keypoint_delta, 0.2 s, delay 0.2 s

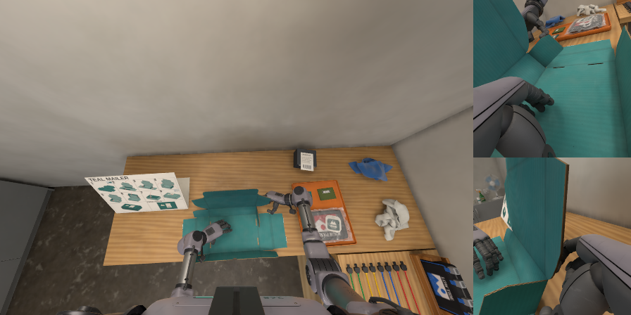R 147 916 58, -51 71 -49, -72 -4 70, 29, tips 16 16 108, 24 77 110, 5 44 74, -11 40 66, -27 38 60. L -83 975 -88, 25 95 -19, -77 7 -64, 96, tips 15 13 123, 26 -105 124, 5 -106 125, -16 -105 122, -40 -102 103. Base. Head 0 69. Camera 1793, 0 93 36, 100 0 0

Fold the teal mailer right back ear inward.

R502490473496499503503499496t500500500i500500500m500500500r500500500 L498512497509501508498497496t490482503i500500500m500500500r501511502 E500500
